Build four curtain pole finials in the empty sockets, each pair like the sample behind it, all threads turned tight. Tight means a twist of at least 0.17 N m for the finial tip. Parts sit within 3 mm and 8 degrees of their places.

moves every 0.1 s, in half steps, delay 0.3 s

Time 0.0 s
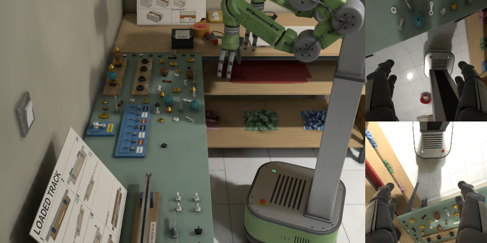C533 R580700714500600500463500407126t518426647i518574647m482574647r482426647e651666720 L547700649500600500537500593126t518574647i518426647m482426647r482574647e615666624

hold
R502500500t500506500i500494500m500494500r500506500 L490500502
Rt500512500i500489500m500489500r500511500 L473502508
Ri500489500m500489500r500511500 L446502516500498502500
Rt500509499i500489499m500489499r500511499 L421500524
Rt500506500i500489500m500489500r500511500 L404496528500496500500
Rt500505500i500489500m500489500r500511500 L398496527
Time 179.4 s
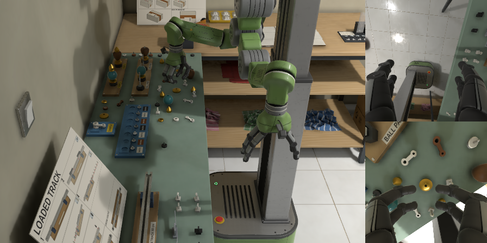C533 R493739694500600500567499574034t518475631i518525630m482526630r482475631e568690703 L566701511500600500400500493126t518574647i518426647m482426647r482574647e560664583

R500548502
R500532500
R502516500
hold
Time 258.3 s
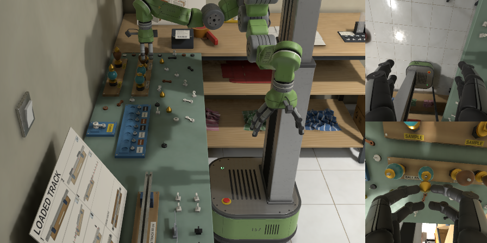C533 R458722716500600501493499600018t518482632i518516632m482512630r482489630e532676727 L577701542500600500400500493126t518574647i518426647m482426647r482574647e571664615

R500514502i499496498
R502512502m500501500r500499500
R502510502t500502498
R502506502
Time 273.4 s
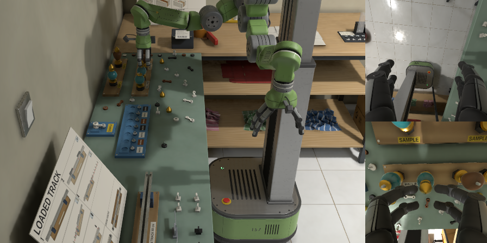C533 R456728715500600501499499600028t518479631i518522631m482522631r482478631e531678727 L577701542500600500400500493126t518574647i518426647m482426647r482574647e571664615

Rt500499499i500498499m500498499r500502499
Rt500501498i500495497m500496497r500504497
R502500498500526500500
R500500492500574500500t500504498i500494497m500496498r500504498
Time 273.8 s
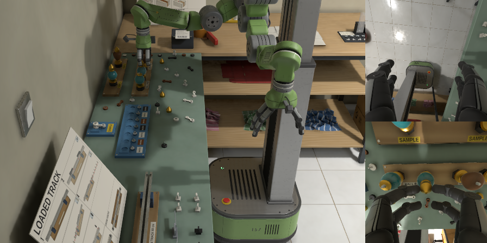C533 R456728715500600501499499600020t518482631i518518631m482516631r482484631e531678727 L577701542500600500400500493126t518574647i518426647m482426647r482574647e571664615

R496498486500610500500i500495499
R492498486500622500500i500494499m500496500r500503500
R488500488500624500500t500505498i500493497m500496499r500504499
R486500490500624502500t500506498i500491497m500496499r500505499
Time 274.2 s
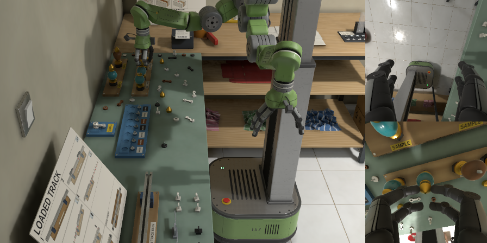C533 R456728713501600501543499590018t518482630i518516630m482512628r482488628e530679726 L577701542500600500400500493126t518574647i518426647m482426647r482574647e571664615

R484500494500624502500t500507497i500490496m500495498r500505498
R484500498498624500500t500508497i500489496r500504499
R484500504498626500500
R484500508500626500500t500506497i500491496m500500501r500500501
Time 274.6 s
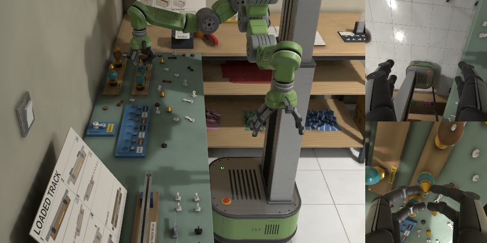C533 R453728711501600501597499523017t518483631i518516630m482508627r482493627e526681725 L577701542500600500400500493126t518574647i518426647m482426647r482574647e571664615

R486502512500624500500t500505497i500493497m500502501r500498501
R490502514500624500500t500503498i500494498m500503502r500497502
R492502518500624500500i500495499m500504502r500496502
R496502520500626500500t500502499i500496499r500496502
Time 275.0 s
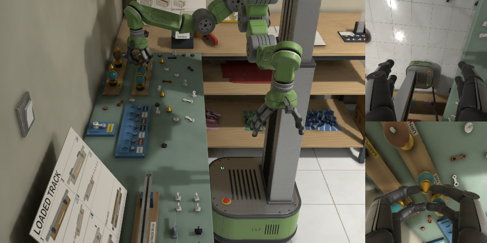C533 R449728711501600500578499438017t518483631i518516631m482507628r482493628e523681725 L577701542500600500400500493126t518574647i518426647m482426647r482574647e571664615

R500502522500624502500i500497499m500503501
R504502522500624502500r500498501
R508502520500626500500r500499500
R512502520500626500500t501503498i500495498m500499499r500501499
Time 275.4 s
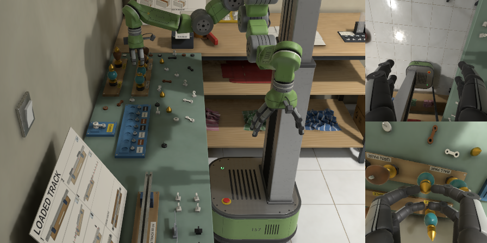C533 R447728714501600499512499401017t518483631i518516631m482511629r482489629e521682726 L577701542500600500400500493126t518574647i518426647m482426647r482574647e571664615

R514500516500624500500t501504498i500494497m500497498r500503498
R518500514500624500500t500505498i500492497m500496498r500504498
R520500510500626500500t500506497i500491496m500496498r500504498
R522500506500626500500
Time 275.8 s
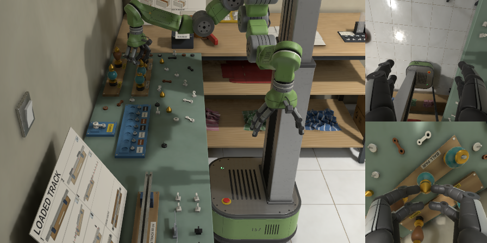C533 R449728718499600499422499437017t519483630i518516630m482511629r482489629e523685727 L577701542500600500400500493126t518574647i518426647m482426647r482574647e571664615

R516502502500598500500t500503499i500495498m500499500r500501500
R510502500500550500500t500499500i500499500m500502501r500498501
R504500502i500501500m500503501r500497501
Rt500498500i500502500m500504501r500496501
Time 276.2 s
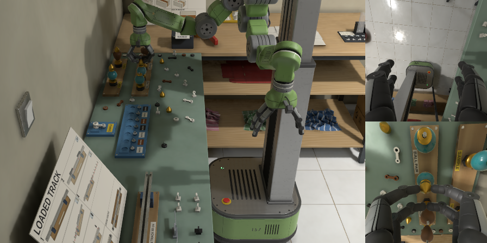C533 R452728719499600500401499516017t519483631i518516631m482508627r482492627e526687728 L577701542500600500400500493126t518574647i518426647m482426647r482574647e571664615

Rt500497500i500503500m500504500r500496500
Rt500497500i500504500m500504500r500496500
Rt500494500i500506500m500509501r500490501
Rt500497500i500504500m500509502r500491502
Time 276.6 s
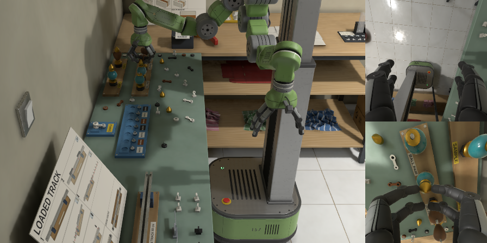C533 R453728719499600500403499522021t519481631i518518631m482511628r482489628e527688728 L577701542500600500400500493126t518574647i518426647m482426647r482574647e571664615

Rm500508502r500492502
Rt500501500
hold
hold
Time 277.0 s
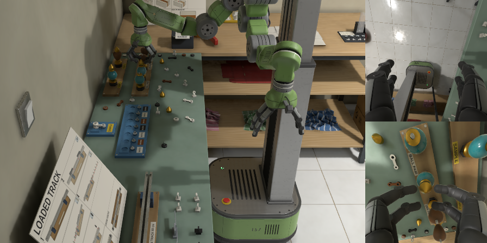C533 R453728719499600500402499522030t519477631i518523631m482520630r482480630e527688728 L577701542500600500400500493126t518574647i518426647m482426647r482574647e571664615

R498500502500472500500
R490500502500426500500
R484498500500390500500
R484498496500378500500
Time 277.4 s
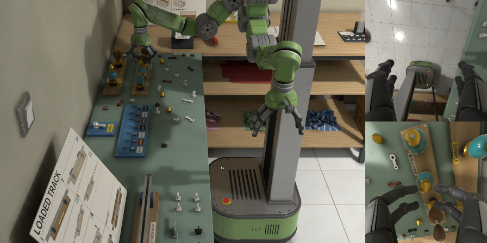C533 R452728719499600500401499515029t519477631i518523631m482522630r482478630e526687728 L577701542500600500400500493126t518574647i518426647m482426647r482574647e571664615

R486498492500376500500
R488500490500374500500
R490498488500374500500
R496498484500376500500
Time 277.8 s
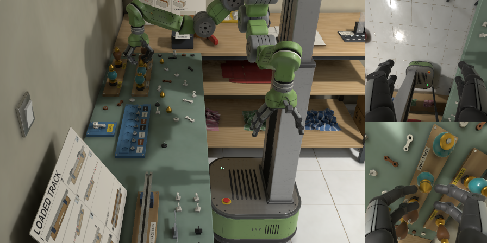C533 R449728718500600500422500437029t519477631i518523631m482522630r482478630e523685727 L577701542500600500400500493126t518574647i518426647m482426647r482574647e571664615

R500498482498376500500
R504500482498376500500
R506500484500376500500
R510498486500376502500
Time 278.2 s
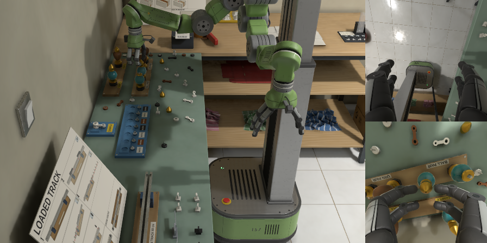C533 R447728715500600499501499400029t519478631i518523631m482522630r482478630e522682726 L577701542500600500400500493126t518574647i518426647m482426647r482574647e571664615

R514498488500374502500
R518500490500376500500
R520498494500376500500
R520498500500376500500
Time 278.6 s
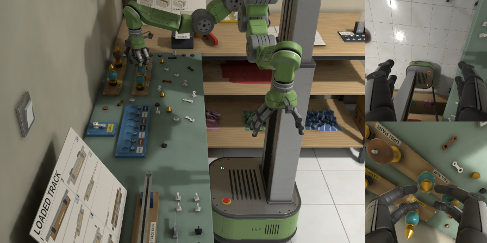C533 R449728711500600500579500439029t519478631i518523631m482522630r482478630e523681725 L577701542500600500400500493126t518574647i518426647m482426647r482574647e571664615

R520500504500374500500
R520500506500376500500
R518498510500376500500
R516498514500376500500
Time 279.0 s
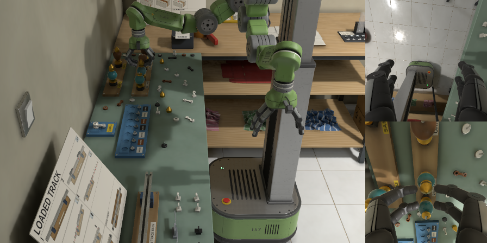C533 R453728711501600501597499524029t519478631i518523631m482522630r482478630e527680725 L577701542500600500400500493126t518574647i518426647m482426647r482574647e571664615

R512498518500376500500
R510500520500374500500
R506500516500402500500
R502500510500450500500
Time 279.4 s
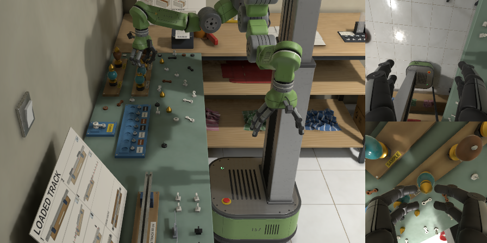C533 R456728713500600501542499591029t519478631i518523631m482522630r482478630e530679726 L577701542500600500400500493126t518574647i518426647m482426647r482574647e571664615

hold
hold
hold
Rt500506500i500495500m500496500r500505500
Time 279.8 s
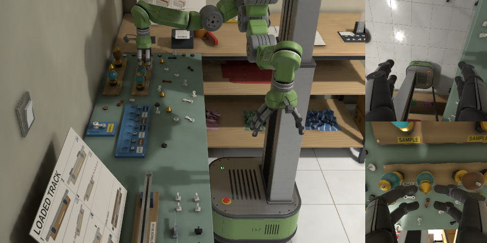C533 R456728715500600501498499600029t519478631i518523631m482522630r482478630e531678727 L577701542500600500400500493126t518574647i518426647m482426647r482574647e571664615

hold
Ri500495500m500496500
Rt500498500i500495500m500496500r500505500
Ri500499500m500496500
Rt500500499i500498499m500499499r500502499
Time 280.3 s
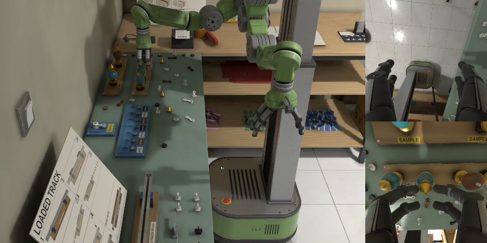C533 R456728715500600501499499600021t519482631i518519631m482519630r482482630e531678727 L577701542500600500400500493126t518574647i518426647m482426647r482574647e571664615

Rt500503498i500495497m500497498r500503498
hold
Rt500504499i500494498m500496499r500504499
Rr500503499
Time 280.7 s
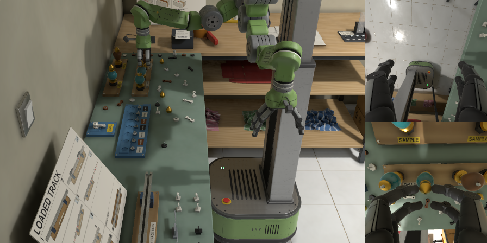C533 R456728715500600501499499600020t519481630i518517630m482516629r482486630e531678727 L577701542500600500400500493126t518574647i518426647m482426647r482574647e571664615

R502498496500526500500
R500500490500574500500t500504499
R496500486500610500500i500494498
R492500486500624500500
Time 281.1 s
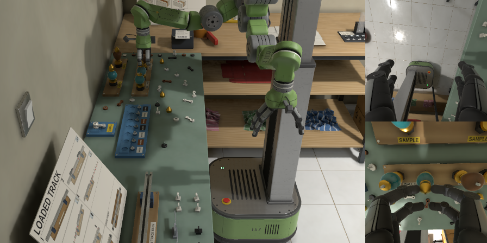C533 R456728715500600501505499600018t519482630i518516630m482512628r482489628e531678727 L577701542500600500400500493126t518574647i518426647m482426647r482574647e571664615

R490500488500626500500t500504498m500499500r500501500
R486500492500624500500i500493497
R484500494500624500500
R484500498498624500500
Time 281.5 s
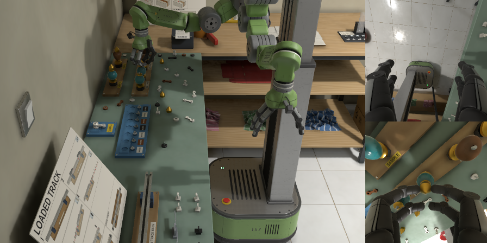C533 R455728711501600501578499563018t519482631i518516631m482512628r482489628e529680725 L577701542500600500400500493126t518574647i518426647m482426647r482574647e571664615

R484500502498624500500t500505497i500492496m500498499r500502499
R484500508500626500500
R486500512500626500500t500508496i500488495m500495498r500505498
R488500514500624502500t500508497
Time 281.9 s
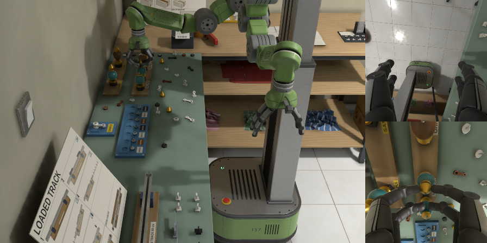C533 R451728710501600500598499479018t519482631i518516630m482511628r482490628e524681725 L577701542500600500400500493126t518574647i518426647m482426647r482574647e571664615

R492500518500624500500i500489496m500497499r500502499
R494500520500624500500t500507497i500490496m500500501r500500501
R498500520500624500500t500505497i500492497m500502501r500498501
R502500520500626500500t500504498i500493498m500503502r500497502
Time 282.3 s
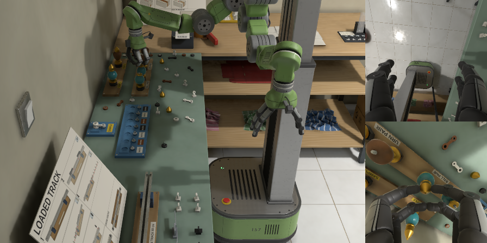C533 R448728713501600499544499410018t519483631i518516631m482507627r482494627e522682725 L577701542500600500400500493126t518574647i518426647m482426647r482574647e571664615

R508502520500626500500i500494498m500504502r500496502
R512500520500624500500t500503499i500495499
R516500516502624500500i500496499m500503501r500497501
R518502512502624500500r500498501
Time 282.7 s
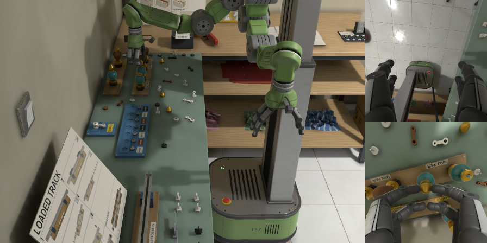C533 R448728716500600499456499410018t519483631i518516631m482510629r482491628e522683727 L577701542500600500400500493126t518574647i518426647m482426647r482574647e571664615

R518502510500624500500t500502499
R520502506500626500500
R518502504500598500500t500501499i500498499
R510502502500550500500t500501500i500499500
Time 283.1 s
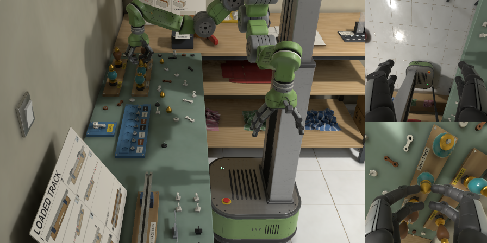C533 R451728719499600500403499477018t519483631i518517631m482513630r482488630e525686728 L577701542500600500400500493126t518574647i518426647m482426647r482574647e571664615

Rt500499500i500501500m500501500r500499500
Rt500498500i500502500m500502500r500498500
Rt500497500i500503500m500503500r500497499
R502500502t500496500i500504501m500503500r500497500
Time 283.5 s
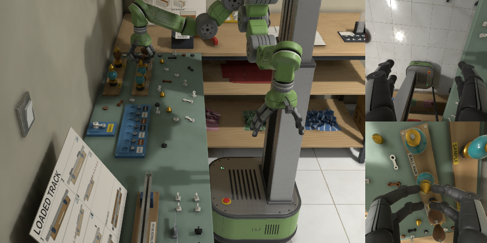C533 R453728719499600500403499522018t519482631i518517631m482513630r482488630e527687728 L577701542500600500400500493126t518574647i518426647m482426647r482574647e571664615

Rt500495500i500507500m500507500r500492500
Rt500497500i500504500m500507501r500492501
hold
hold
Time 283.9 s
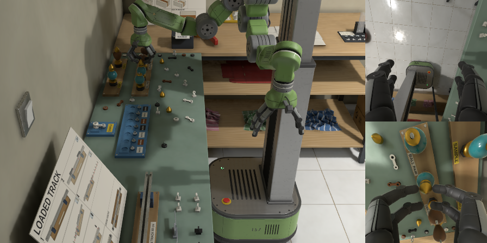C533 R453728719499600500402499522027t519478631i518521631m482516630r482484630e527687728 L577701542500600500400500493126t518574647i518426647m482426647r482574647e571664615

hold
Rt500501499m500501500
R498500502500474500500
R490500502500426500500
R486498500500390500500
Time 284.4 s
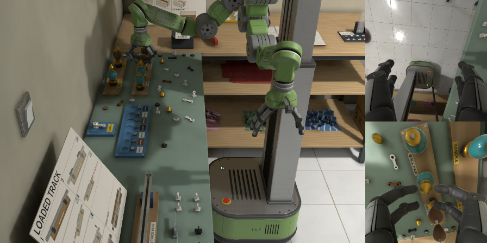C533 R453728719499600500402499522031t519477631i518523631m482522631r482478630e527687728 L577701542500600500400500493126t518574647i518426647m482426647r482574647e571664615

R484498496500378500500
R486498492500376500500
R488498488498376500500
R492498486498374500500
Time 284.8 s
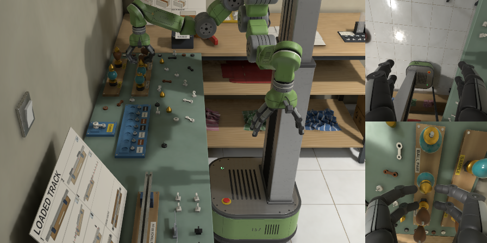C533 R450728719499600500406499466030t519477630i518523631m482522631r482478630e524685728 L577701542500600500400500493126t518574647i518426647m482426647r482574647e571664615

R494498484500376500500
R498498484500376502500
R502500484500374502500
R508500484500376500500
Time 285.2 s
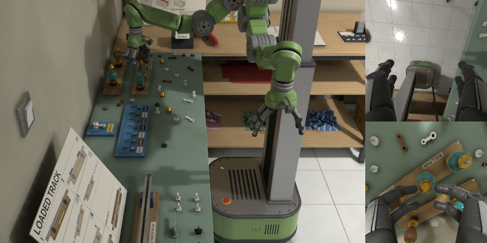C533 R448728716500600499468499405030t519477630i518523631m482522631r482478630e522683726 L577701542500600500400500493126t518574647i518426647m482426647r482574647e571664615

R512498484500376500500
R514498488500376500500
R516498492500376500500
R520500496500376500500
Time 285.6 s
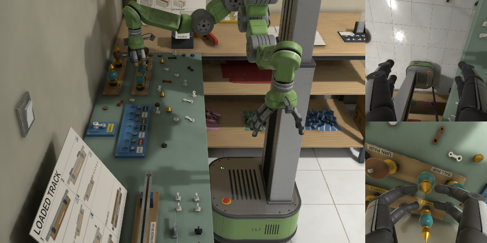C533 R448728712501600500554499416030t519477630i518523631m482522631r482478630e522681725 L577701542500600500400500493126t518574647i518426647m482426647r482574647e571664615

R522500498498376500500
R520498502498374500500e518502502
R518498506500374500500e516504502
R516498512500376500500e514500504
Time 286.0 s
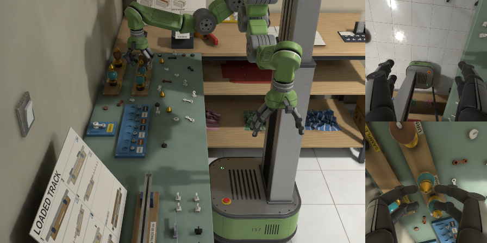C533 R451728710501600500599499490030t519477630i518523631m482522631r482478630e526681725 L577701542500600500400500493126t518574647i518426647m482426647r482574647e571664615

R516500514500376500500
R512498516500376500500
R510500520500376500500
R506500518500402500500
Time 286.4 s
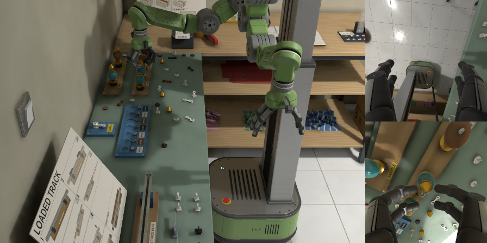C533 R455728712501600501570499571030t519477630i518523631m482522631r482478630e529681726 L577700542500600500400500493126t518574647i518426647m482426647r482574647e571663615

R504500510500450500500
R502498502500486500500
hold
hold
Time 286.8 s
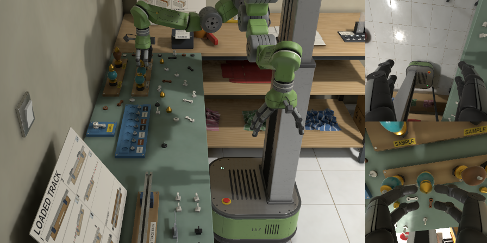C533 R456728715500600501500499600030t519477630i518523631m482522631r482478630e531679727 L577701542500600500400500493126t518574647i518426647m482426647r482574647e571663615

Rt500505500i500494499m500495500r500505500
hold
Rm500495500
Rt500503500i500495500m500495500r500505500
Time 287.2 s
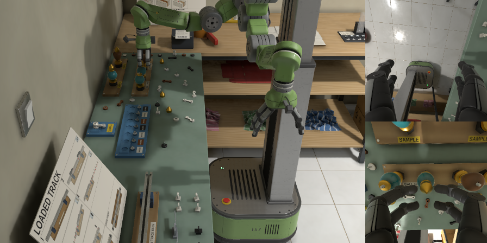C533 R456728715500600501499499600028t519478630i518522631m482522631r482479630e531679727 L577701542500600500400500493126t518574647i518426647m482426647r482574647e571663615

Ri500500501m500496500
Rt500498500i500499500m500499500r500501500
Rt500500499i500496498m500497498r500502499
Rt500501499i500494497m500497498r500503498
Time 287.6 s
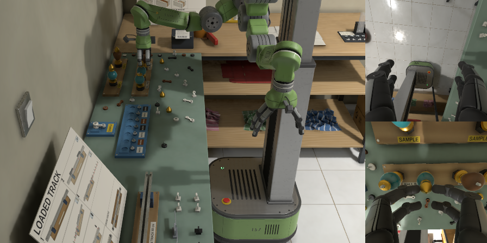C533 R456728715500600501499499600019t519483630i518518631m482516631r482485630e531679727 L577701542500600500400500493126t518574647i518426647m482426647r482574647e571663615

R500500498500526500500t500503499i500493497m500495498r500505498
R500500490500574500500t500504499i500494498
R496500484500610500500m500497499
R492500484500624500500
